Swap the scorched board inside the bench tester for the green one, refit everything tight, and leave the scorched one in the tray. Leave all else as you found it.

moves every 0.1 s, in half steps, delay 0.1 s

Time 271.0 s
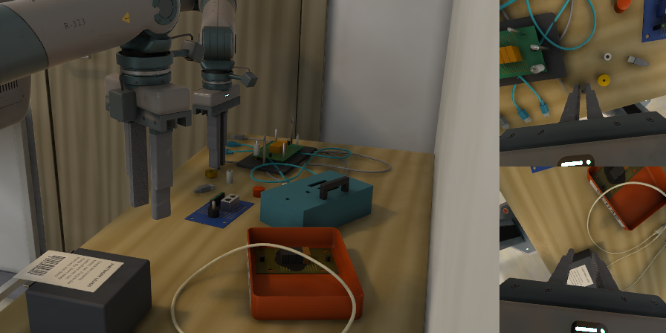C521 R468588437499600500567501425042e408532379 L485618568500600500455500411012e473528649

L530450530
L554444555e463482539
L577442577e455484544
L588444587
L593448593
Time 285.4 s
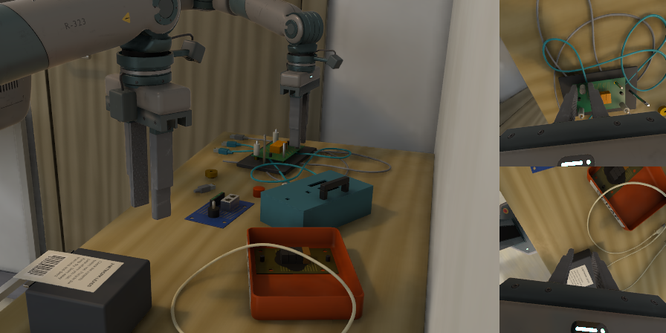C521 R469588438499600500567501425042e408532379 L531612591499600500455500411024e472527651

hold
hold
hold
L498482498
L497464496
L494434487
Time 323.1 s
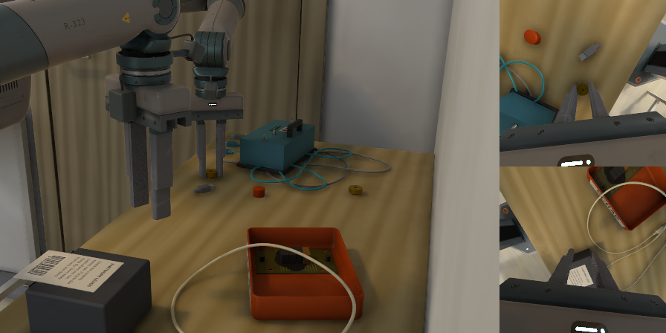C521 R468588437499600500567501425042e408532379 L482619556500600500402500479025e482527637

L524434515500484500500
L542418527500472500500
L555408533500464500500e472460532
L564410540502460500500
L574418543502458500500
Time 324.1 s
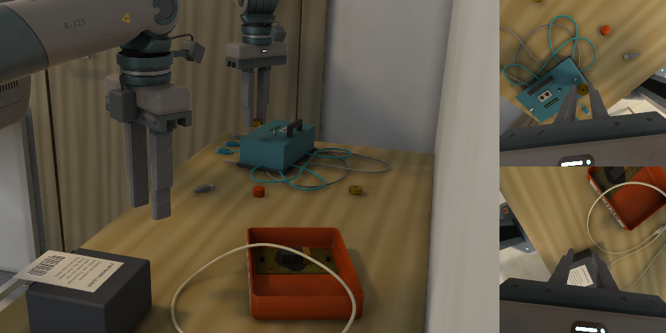C521 R469588437499600500567501425042e408532379 L507594570499600500421499438025e473518648

L520496512502424498500e503492494
L506496503502388500500e503490494
L498498500500368500500
L498498498500362500500
L498498498500360500500e503492494
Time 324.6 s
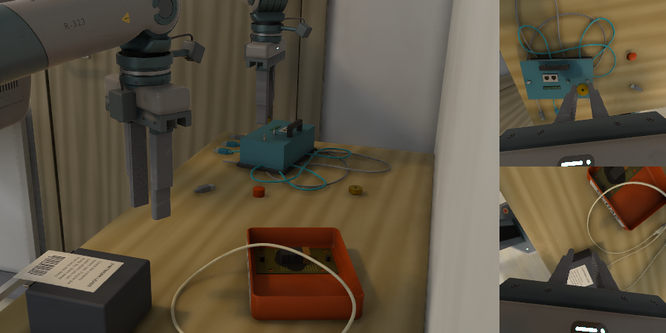C521 R468588437499600500567501425042e408532379 L511594572500600500476500403025e473517648

L498498498500360500500
L498496498500360500500
L496498501500360500500e501492496
L496498501500358500500
L498498500500358498500
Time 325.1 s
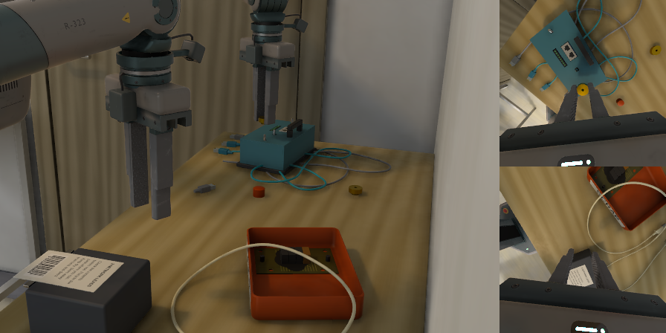C521 R469588437499600500567501425042e408532379 L511594572500600500570500428025e473516648

L498498498500358498500e503488492
L498496498500384500500
L498496498500428500500
L496496501500468500500
hold
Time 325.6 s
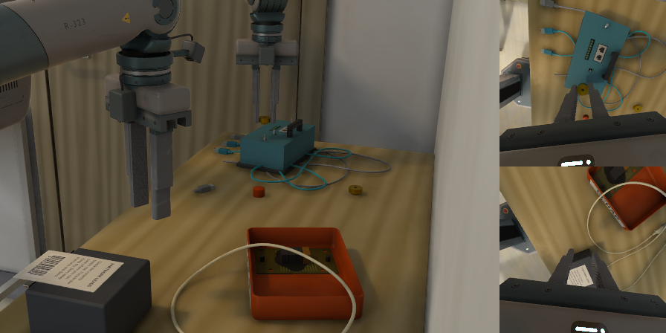C521 R468588437499600500567501425042e408532379 L511593572500600500600500502025e472514647

hold
L498498500
L498498498
L499502492500498500500
L498506486
L500514482
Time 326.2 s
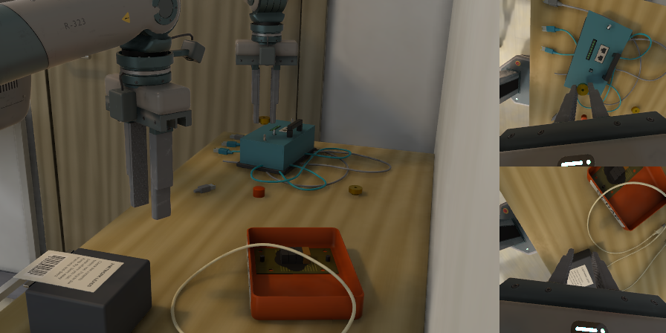C521 R468588438499600500567501425042e408532379 L511594572500600500600500504025e472514647

L499520480
L500524484
L499522492
L497520496
L498518500
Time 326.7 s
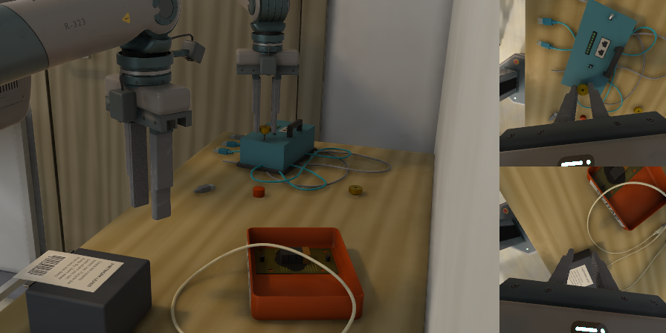C521 R469588437499600500567501425042e408532379 L511598569500600500600500505025e475515644

L496518501
L496516501
hold
L498504500
hold
hold
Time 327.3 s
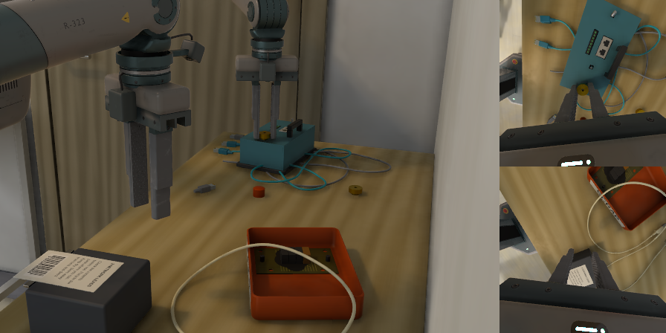C521 R468588437499600500567501425042e408532379 L511601569500600500600500505025e475517644

L498504500500544500500
L498504500500588500500e505504493
L498504500500622500500
L498504500500632500500
L498504500500636500500e504508497
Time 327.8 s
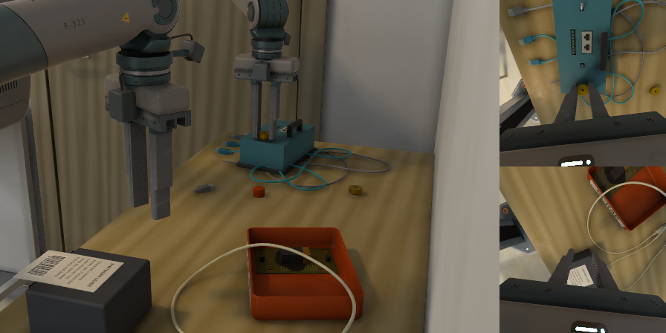C521 R468588437499600500567501425042e408533379 L511601569500600500594500467025e476517644

L498504500500636500500
L498504500500636500500
L498504500500636500500e505504493
L498504500500636500500
L498504498500636500500
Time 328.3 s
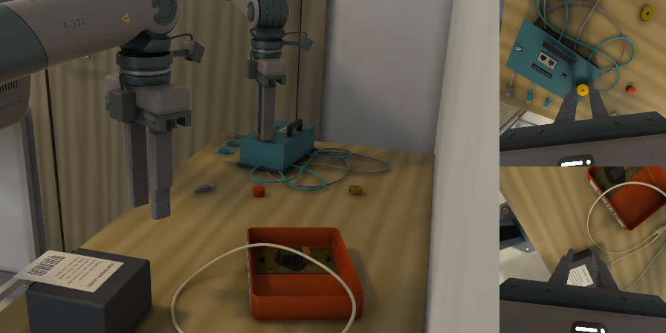C521 R468588437499600500567501425042e408532379 L511601569500600500526500403025e476519645

L498504498500638500500
L498504498500638500500e504506497
L498504498500638500500
L498504498500636500500
L498504498500636500500e505506493
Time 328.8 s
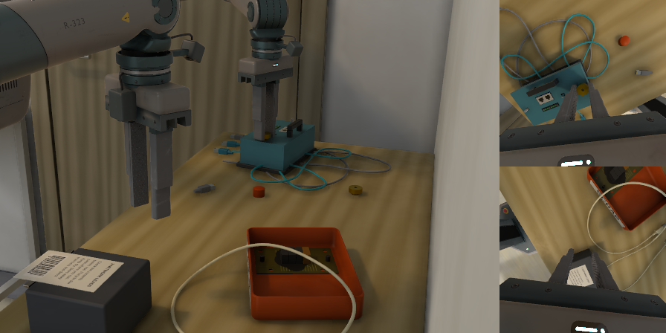C521 R468588438499600500567501425042e408532379 L511601569500600500427500432025e476520645

L498504498500636500500
L498504498500636500500
L498504498500636500500e505504493
L498504498500636500500
L498504498500638500500
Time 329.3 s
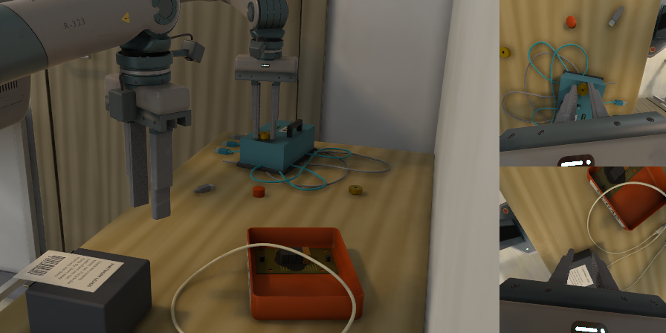C521 R468588438499600500567501425042e408533379 L511601569500600500403500523025e476521645

L498504498500638500500e505504493
L498504498500638500500
L498504498500636500500
L498504498500636500500
L498504498500636500500e505504493
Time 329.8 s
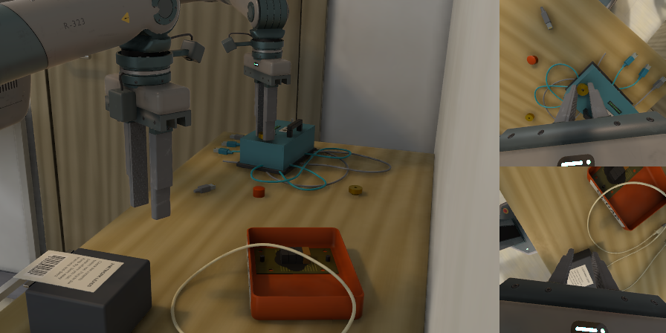C521 R468588438499600500567501425042e408532379 L511601569500600500465500594025e476521645

L498504498500636500500
L498504498500636500500
L498504498500630500500e505504493
L498504498500594500500
L498504500500552500500
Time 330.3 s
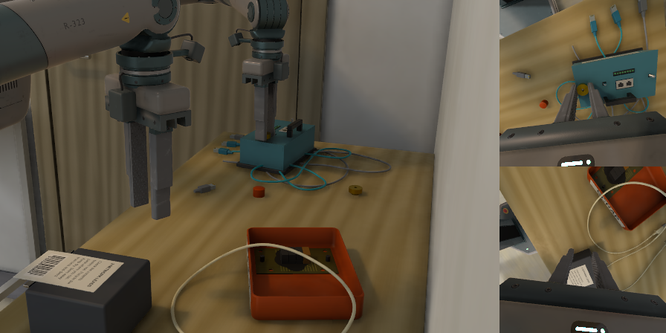C521 R468588438499600500567501425042e408533379 L511602569500600500549500587025e476522645

hold
hold
hold
hold
L498504498500500500510
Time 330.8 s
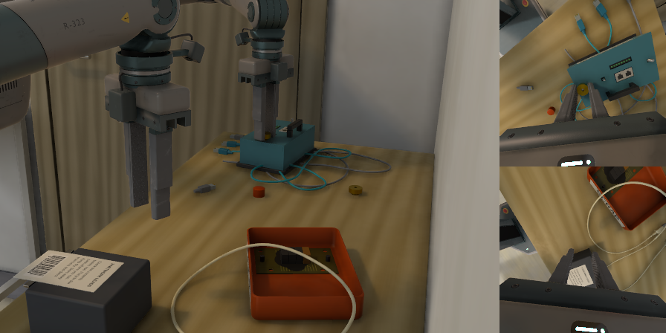C521 R468588437499600500567501425042e408532379 L511602569500600500567500574025e476522645

hold
hold
hold
L496496501500478500500
L496496501500436500500
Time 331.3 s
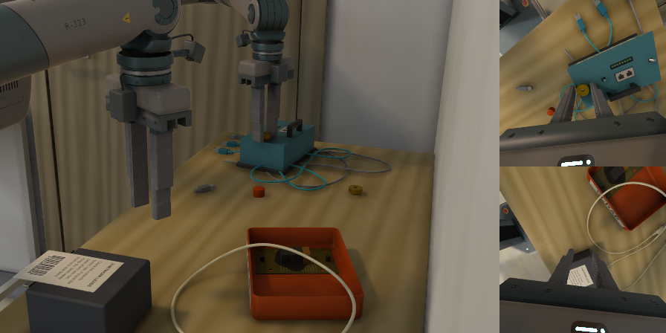C521 R469588437499600500567501425042e408532379 L511602569500600500567500574035e476522645

L498498500500396500500
L498498500500374500500e503492494
L498498500502366500500
L498496500502366500500
L498496498500366500500
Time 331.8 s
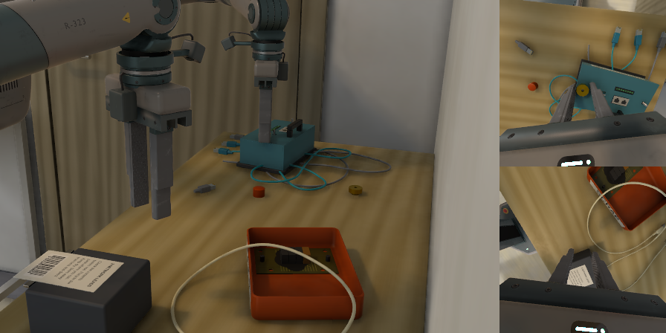C521 R469588438499600500567501425042e408532379 L511602569500600500497500600035e476522645

L498498498500366500500e502496498
L498498500500364500500
L498498500502364500500
L498496500502364500500e503496496
L498496498500366500500
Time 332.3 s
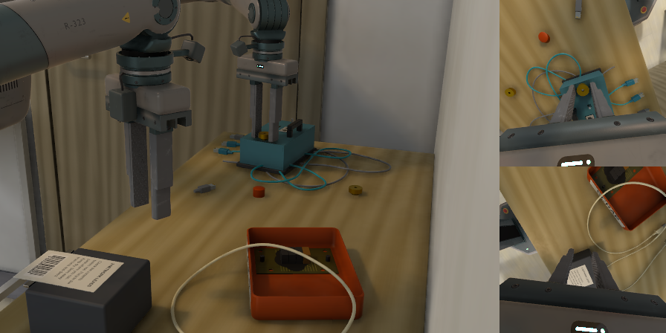C521 R468588438499600500567501425042e408532379 L511602569499600500421500561035e476521645

L498496498500366500500e503492494
L496498499500366500500
L496498501502364500500
L496498501502364500500e503496496
L498498500500364500500
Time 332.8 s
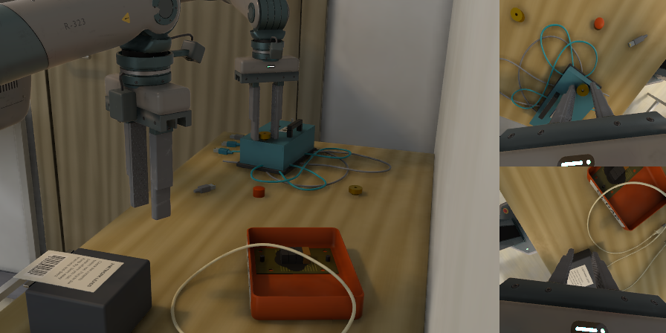C521 R468588438499600500567501425042e408532379 L511602569500600500409500459035e476520645

L498496500500366500500e503492494
L498496500500366500500
L498496500500366500500e501490496
L498498498500364500500
L498498498500364500500
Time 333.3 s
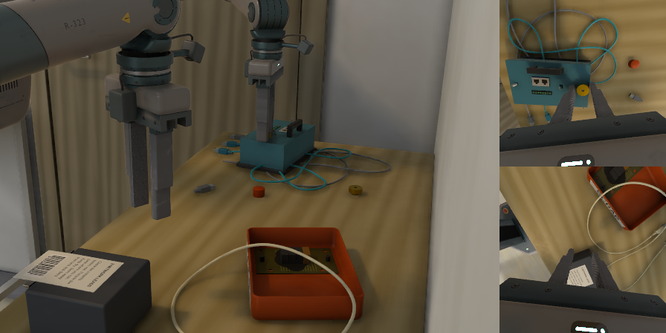C521 R468588438499600500567501425042e408532379 L511602569500600500474500403035e476519645

L498498498500364500500e503494494
L498496500500366500500
L498496500500366500500
L498496500502366500500e505492491
L498498500502364500500
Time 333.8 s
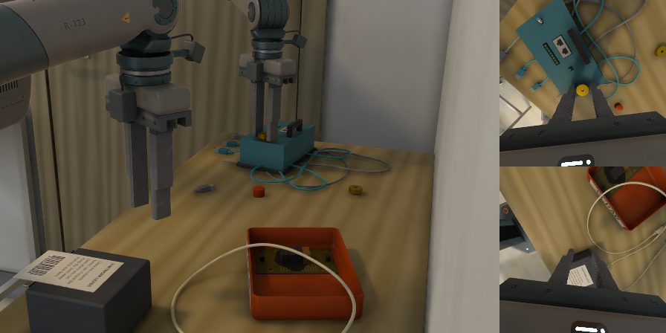C521 R468588437499600500567501425042e408532379 L511602569500600500573500431035e476518645

L498498498500364500500
L496498501500388500500e501494496
L496498501500430500500
hold
L498496498
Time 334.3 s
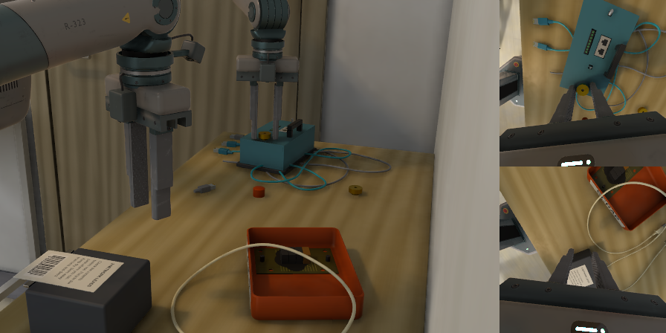C521 R468588438499600500567501425042e408532379 L511602569499600500600501503035e476517644

L498496498500498498495
hold
L498498500500500500495
L498498500500502500495
hold
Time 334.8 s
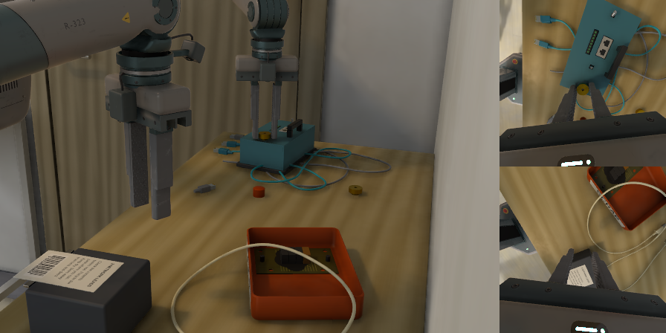C521 R468588437499600500567501425042e408532379 L511601569500600500600500505025e476516644

L498498500500500500495
hold
L498498500500500500495
L498498500500500500504
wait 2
L498498500500544500500
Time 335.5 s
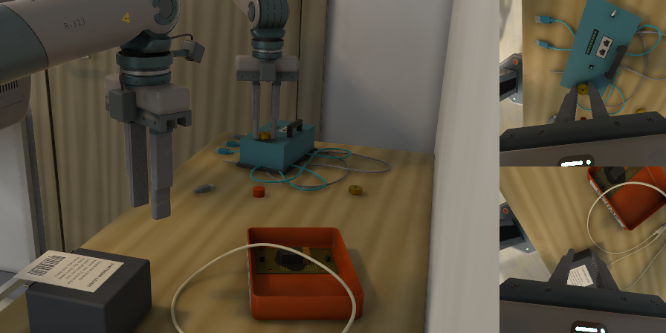C521 R468588437499600500567501425042e408532379 L511601569500600500600500504025e476516644

L498498500500588500500
L498498500500622500500e504506497
L498498500500632500500
L498498500500634500500e503502496
L498498500500634500500
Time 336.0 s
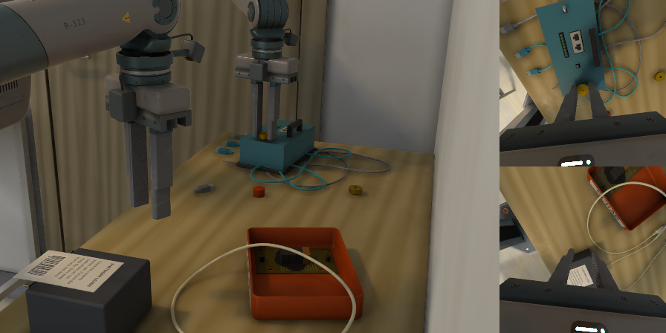C521 R468588437499600500567501425042e408532379 L511601569500600500586500449025e476518644

L498498500500634500500
L498498500500634500500e502504500
L500498500500634500500
L500498498500636500500
L500498498500636500500e504506497
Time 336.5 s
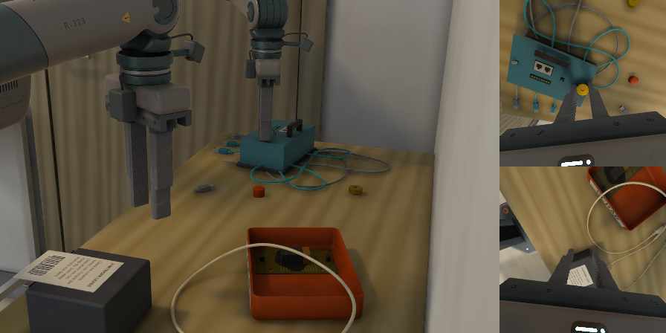C521 R468588437499600500567501425042e408532379 L511601569500600500496500400025e476519645

L498498498500636500500
L498498500500634500500e503502496
L498498498500634500500
L498498498500634500500
L498498498500636502500e504504497
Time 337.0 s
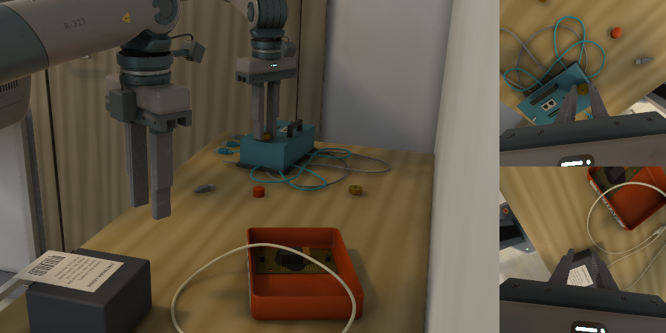C521 R469588438499600500567501425042e408532379 L511601569500600500415500448025e476520645

L498498498500636502500
L498498498500636502500e505500493
L498498498500636500500
L498498498500634500500
L496498499500634500500e503504496
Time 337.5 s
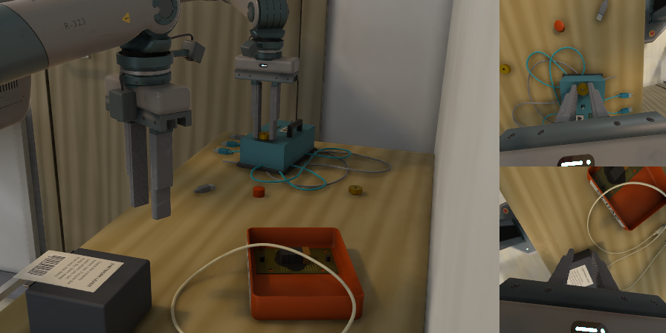C521 R468588438499600500567501425042e408532379 L511601569500600500409500542025e476521645

L496498499500634502500
L496498499500636502500
L496498499500636502500e504506497
L496498499500636500500
L496498499500634500500e503500496
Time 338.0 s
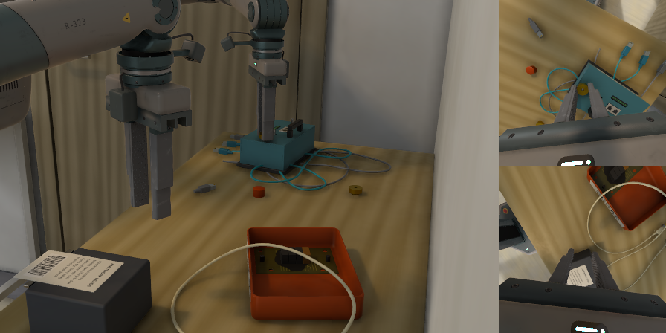C521 R469588438499600500567501425042e408532379 L511601569500600500485500599025e476522645

L496498499500634500500
L496498501500628500500
L496498501500592500500
L496498501500550500500
hold
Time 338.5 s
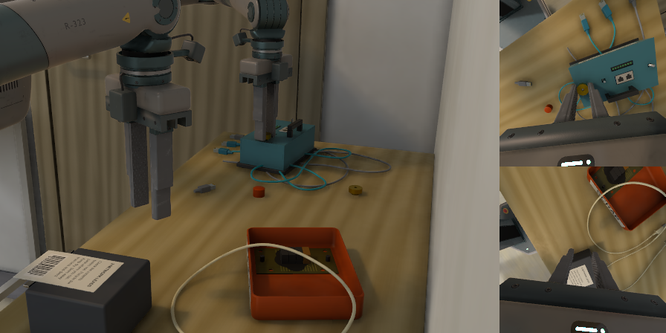C521 R469588437499600500567501425042e408532379 L511602569500600500565500576025e476523646

hold
hold
hold
L496498501500500500510
hold
hold
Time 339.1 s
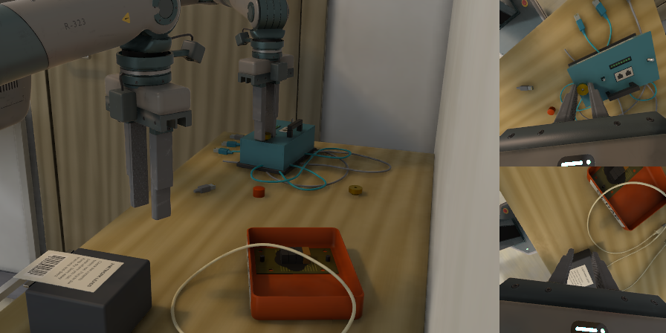C521 R469588437499600500567501425042e408532379 L511602569500600500568500573033e476523646

L498498500500498500500
L500498498500474500500e507494489
L500498498500434500500
L498498498500396500500
L496498501500374500500e503494494
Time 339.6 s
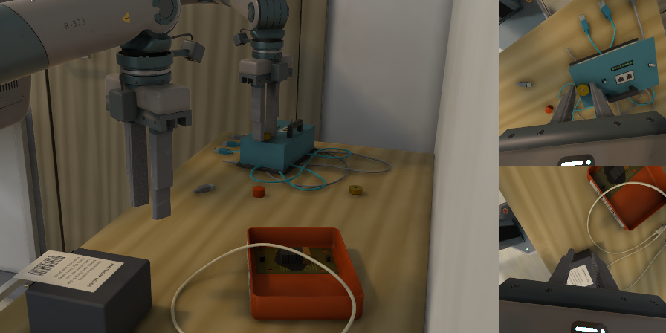C521 R468588438499600500567501425042e408532379 L511602569500600500562500578035e476522646

L496498501500368500500
L498498500500366500500
L498498500500366500500e505496491
L498498500500364500500
L498496498502364500500
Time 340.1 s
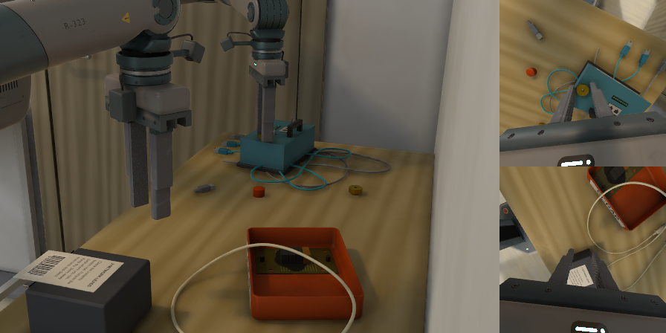C521 R468588438499600500567501425042e408532379 L511602569500600500468500595035e476522646

L498498498500364500500e505494491
L498498498500366500500
L498498500500366500500
L498498500500366500500e503492494
L498498500500364500500
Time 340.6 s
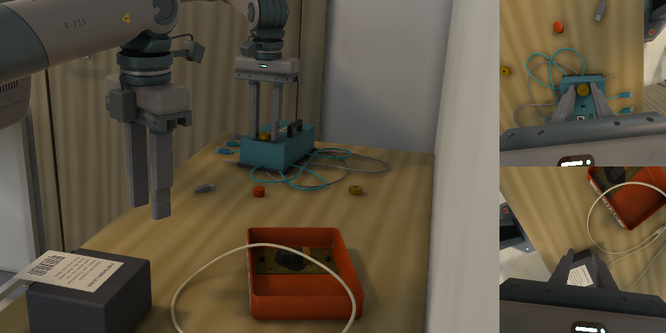C521 R468588437499600500567501425042e408532379 L511602569500600500403500526035e476521645

L498498500500364500500
L496498501500364500500
L496498501500366500500e505496491
L498498500500366500500
L498496498500366500500
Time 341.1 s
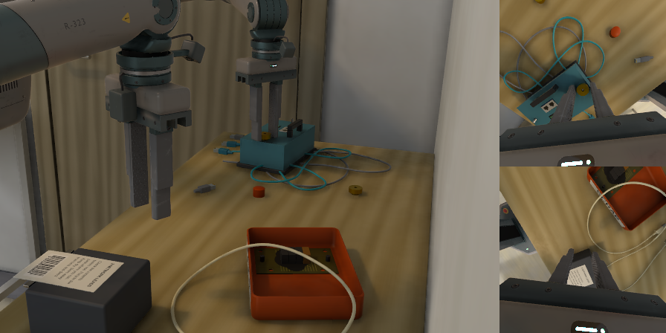C521 R468588437499600500567501425042e408532379 L511602569500600500425500434035e476520645

L498496498500364500500e505492491
L498498498500364500500
L498498500500366500500
L496498501500366500500e503494494
L498498500500366500500
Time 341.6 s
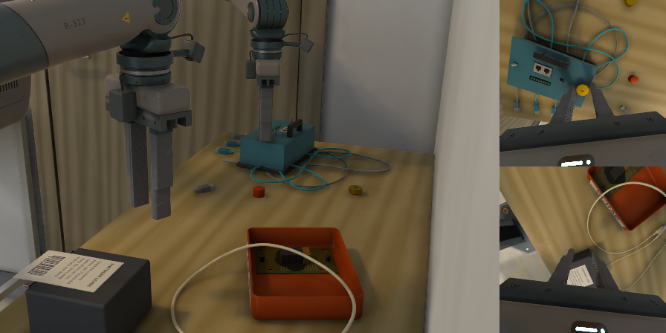C521 R468588437499600500567501425042e408532379 L511602569500600500513500401035e476519645

L498498498500364500500
L498498498500364500500e503492494
L498498500500364500500
L498496500500366500500
L498498500500388500500
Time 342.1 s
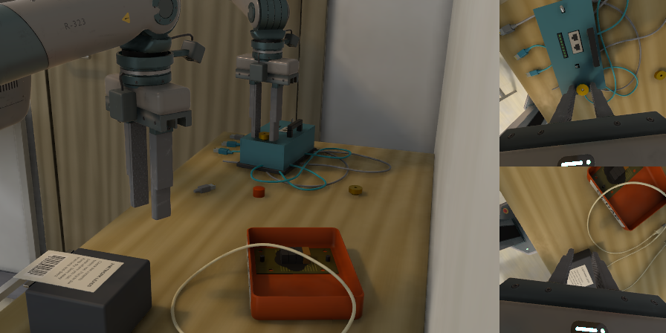C521 R468588437499600500567501425042e408532379 L511602569500600500585500447035e476517644

L498498500500430500500
hold
hold
L496498501500498498495
Le503492494
